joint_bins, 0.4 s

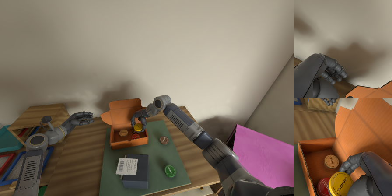R joints 25 59 -56 73 64 -72 -6, 585 -57 120, -14 15 -98, 76 65 -1, 48, tips 15 15 124, 24 78 125, 7 78 125, -10 42 56, -22 41 51. L joints 39 36 -28 72 80 -54 20, 650 205 183, 26 -93 -24, -96 -28 2, 40, tips 15 -19 124, 21 -74 125, 4 -74 125, -12 -75 122, -27 -77 109. Torso joints 615. Base. Camera 121 -17 644, 81 -16 -56, -19 -98 0

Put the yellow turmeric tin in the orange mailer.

72 152 133 62 171 124 53 89 128 128 128 128 128 128 128 128 128 128 128 128 128 128 128 105 121 142 104 168 150 106 104 128 128 128 128 128 128 128 128 128 128 128 128 128 128 128 128 128 128 128
